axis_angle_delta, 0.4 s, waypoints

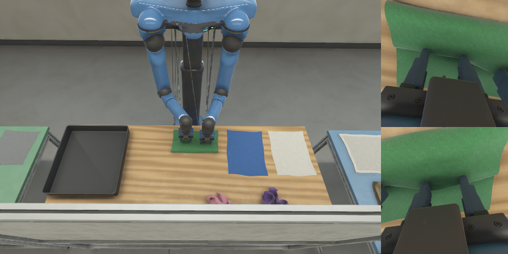R 407 -41 39, 0 -1 -100, 0 -100 1, 50. L 422 93 39, 0 -1 -100, -1 -100 1, 50. Base. Camera 1092 -20 1278, -54 1 -84, 0 100 1

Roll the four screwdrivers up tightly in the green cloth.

right position: -1.7 0.0 -0.4; rotation: 0.35 0.93 -0.14 0.4
left position: -1.6 0.1 -0.3; rotation: 0.72 0.70 -0.05 0.4
base: 0.0 0.0 0.0
